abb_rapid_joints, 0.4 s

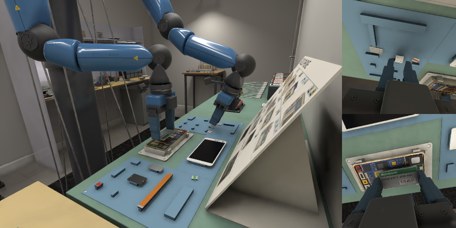R joints -33 -3 90 0 -87 33, 362 -32 52, 1 -1 -100, 0 -100 1, 76. L joints -6 27 42 0 -93 4, 468 171 36, -40 4 -91, -4 -100 -3, 23. Torso joints 831. Base. Camera 666 -489 282, -49 82 -30, 86 50 -4
T_ROB_R: MoveAbsJ [-33.4,-2.6,89.6,-0.5,-86.8,33.3], vmax, fine, tool0;
T_ROB_R: g_MoveTo 76.1;
T_ROB_L: MoveAbsJ [-6.4,27.0,42.2,0.2,-93.3,4.4], vmax, fine, tool0;
T_ROB_L: g_MoveTo 23.1;
Set_torso [831.1];
Set_base [0.0,0.0,0.0];

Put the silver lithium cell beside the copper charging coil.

T_ROB_R: MoveAbsJ [-35.8,-2.4,87.9,0.0,-85.4,36.2], vmax, fine, tool0;
T_ROB_R: g_MoveTo 72.5;
T_ROB_L: MoveAbsJ [-6.4,26.9,42.5,0.3,-93.4,4.3], vmax, fine, tool0;
Set_base [0.1,0.0,0.0];
